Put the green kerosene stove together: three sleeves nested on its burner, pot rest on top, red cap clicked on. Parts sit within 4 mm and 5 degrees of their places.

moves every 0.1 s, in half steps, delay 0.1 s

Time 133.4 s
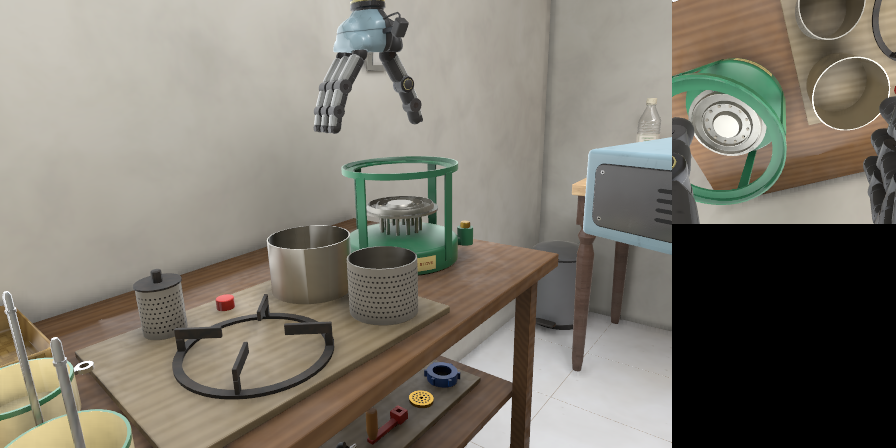C515 R516509471500600500410500456152t500408676i530590678m500590678r470590678e590377407

hold
R489502495t500503500i500497500m500497500r500497500
R472506485t500507500i500493500m500493500r500493500
R445512473t500510500i500490500m500490500r500490500
R422516461500502500500t500510499i500490499m500490499r500490499
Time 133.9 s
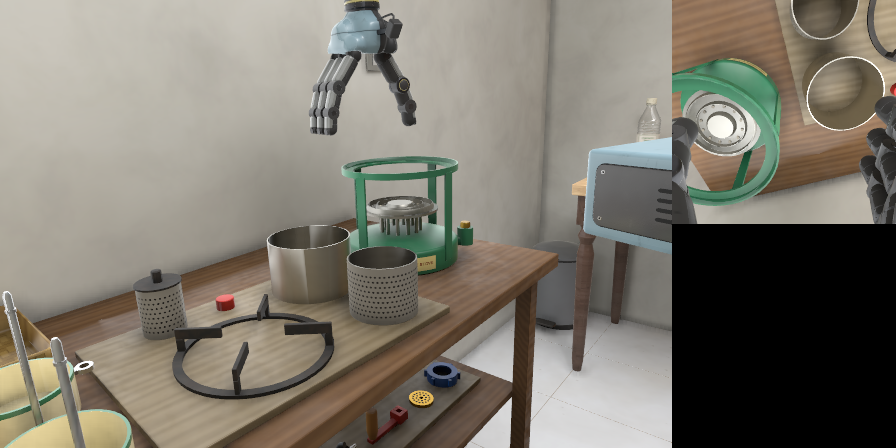C515 R512510469500600500410500457148t500413677i530584679m500584679r470584679e588378407

R406518453t500509499i500490499m500490499r500490499
R400522448500502500500t500507500i500490500m500490500r500490500
R398522450t500507500i500490500m500490500r500490500
R398522450500502500500t500507500i500489500m500489500r500489500
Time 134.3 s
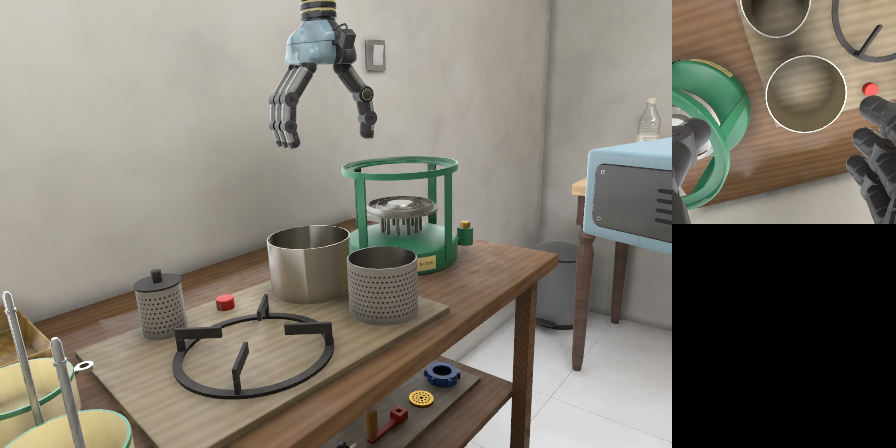C515 R493514459500600500409500458124t500423676i530571678m500571678r470571678e578382409

R398524450t500507500i500489500m500489500r500489500
R398526450500502503500t500508499i500495500m500495500r500495500
R400528451500504503500t500508499i500496500m500496500r500496500
R402528452t500509500
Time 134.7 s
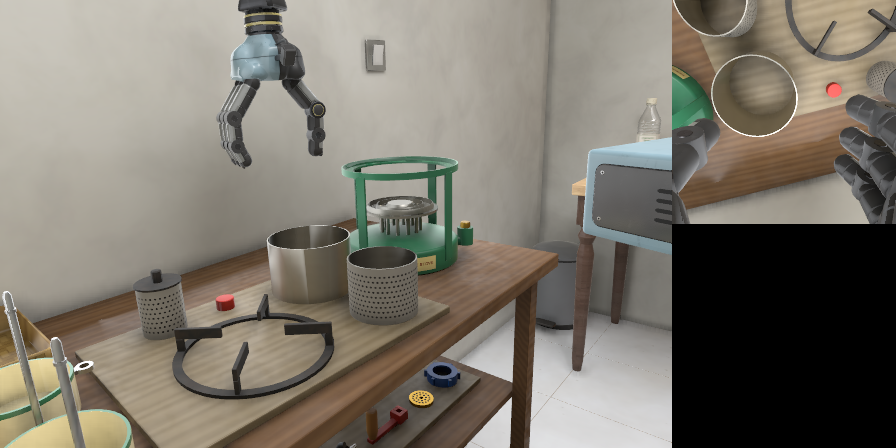C515 R471520449500600500409500459105t500432676i530561678m500561678r470561678e564389410

R403532450500502500500t500505501i500494500m500494500r500494500
R403536450500502500500t500499500i500499500m500499500r500499500
R404542451t500501500
R403544453500502503500t500502499
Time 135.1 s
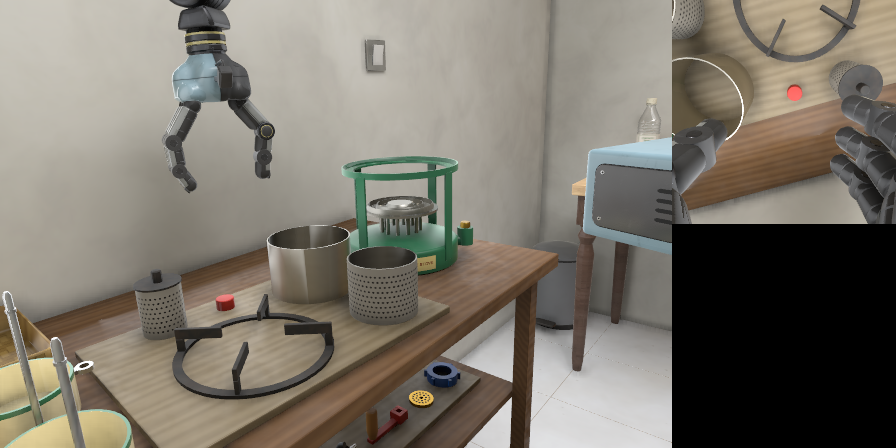C515 R451526439501600500408501461097t500436676i530557678m500557678r470557678e549399409

R408550454500504503500
R411556456t500502500
R420566460
R430574467
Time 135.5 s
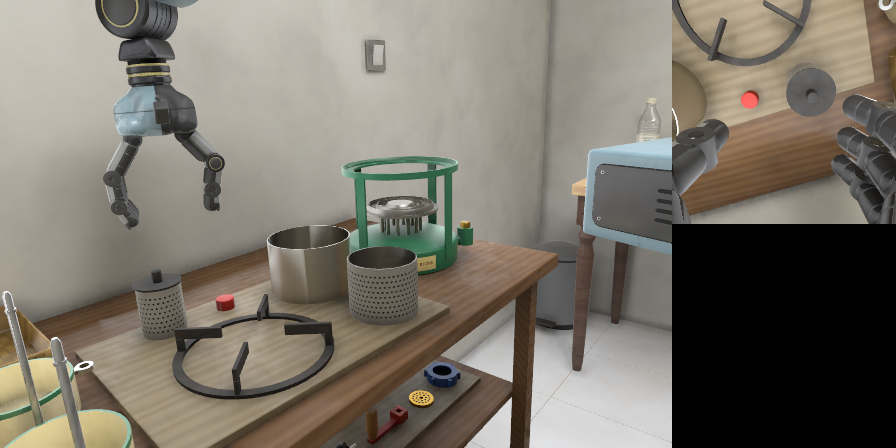C515 R432537429501600500407501463096t500439676i530558678m500558678r470558678e533413406

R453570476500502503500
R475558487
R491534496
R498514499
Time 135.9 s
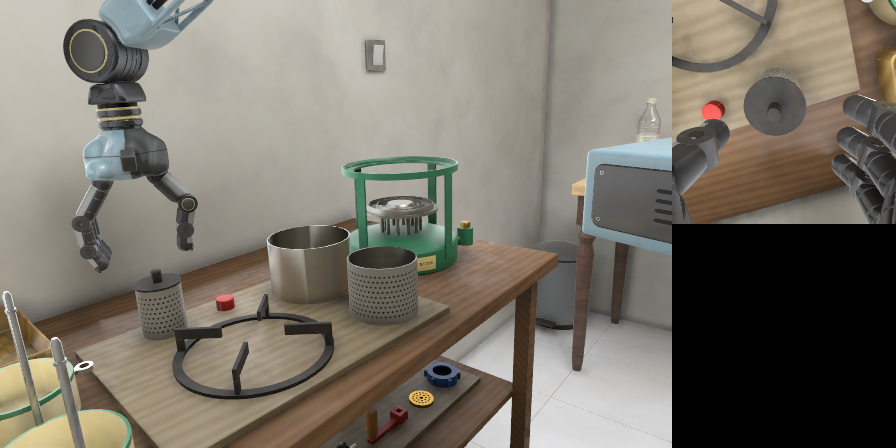C515 R423551425501600500407501464095t500439676i530558678m500558678r470558678e523426405

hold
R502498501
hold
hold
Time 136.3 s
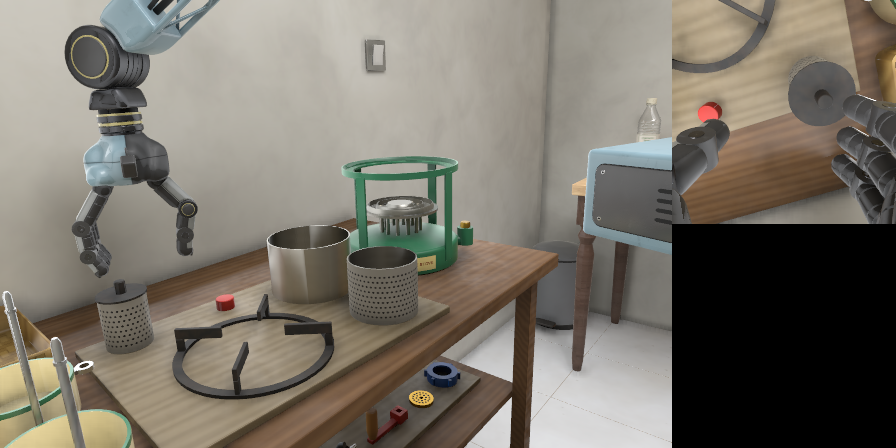C515 R423552425500600500407500464095t500439676i530558678m500558678r470558678e522427405

R488498482
R476498465
R468500455
R470506459
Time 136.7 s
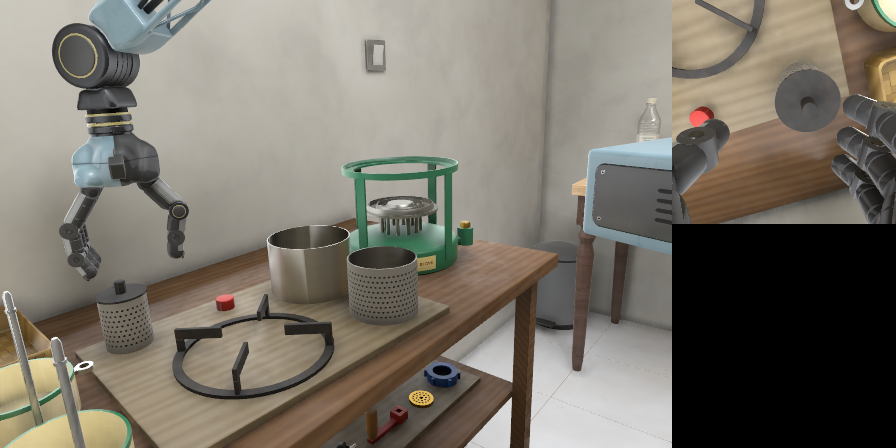C515 R419551420500600500407500464095t500439676i530558678m500558678r470558678e521428403

R481520472
R490538486t500502500i500498500m500498500r500498500
R497554498t500505500i500494500m500494500r500494500
R500560500t500508500i500491500m500491500r500491500
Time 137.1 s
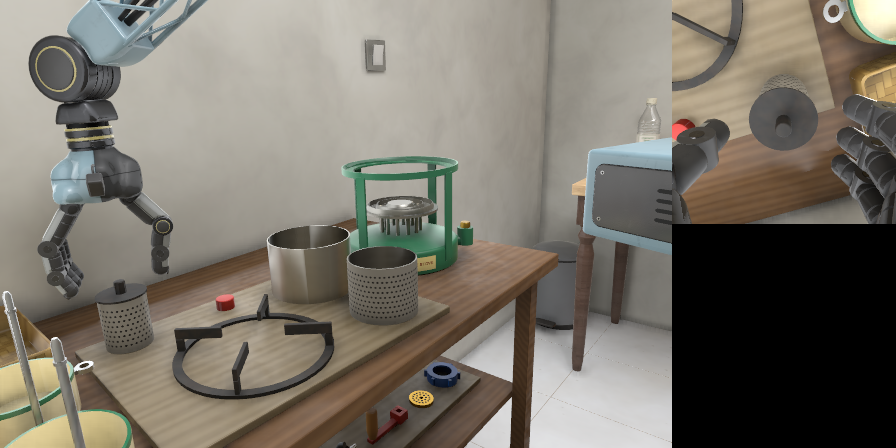C515 R416557415500600500407500464094t500440676i530557678m500557678r470557678e517432400

R500550500t500511500i500489500m500489500r500489500
R500534500t500509500i500489500m500489500r500489500
R502514501t500508500i500489500m500489500r500489500
R502504501t500509500i500489500m500489500r500489500
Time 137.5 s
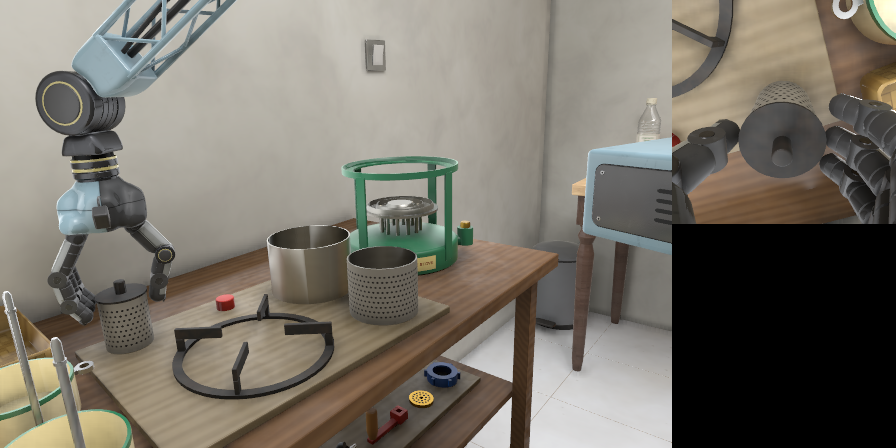C515 R416566415500600500407500464071t500450676i530545678m500545678r470545678e515438400

Rt500510500i500495500m500495500r500495500
Rt500499500i500495500m500501500r500495500
Rt500502500i500499500m500498500r500499500
Rt500506499i500497500m500494499r500497500
Rt500511498i500496499m500492499r500496499
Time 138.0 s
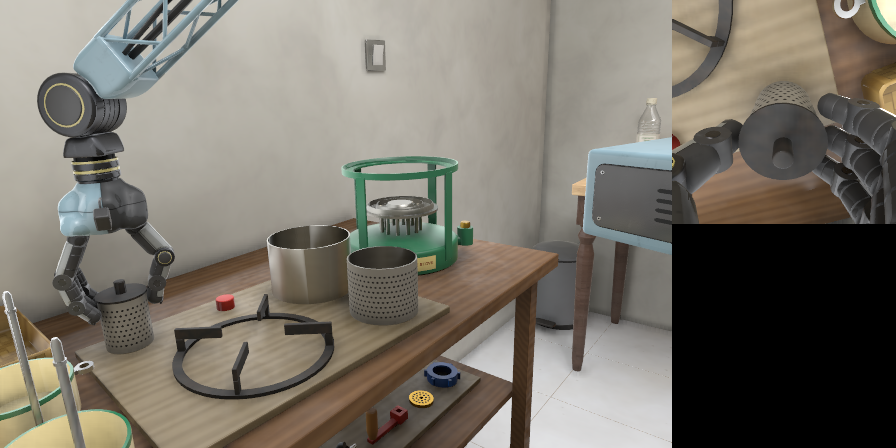C515 R416566415500600500407500464065t500454676i530537678m500542678r470537678e515438400

Rt500512498i500495499m500491499r500495499
Rt500512498i500495499m500489498r500495499
Rm500487498
Rt500512498i500496500m500486498r500497500
hold
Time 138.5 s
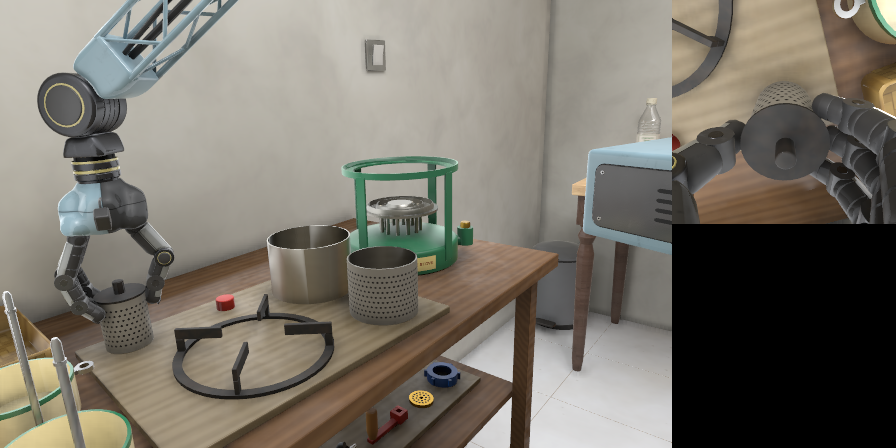C515 R416566415500600500407500464062t500457676i530531677m500542678r470531677e515438400

R500496500
R500478500
R503456502
R520428514
R538414530
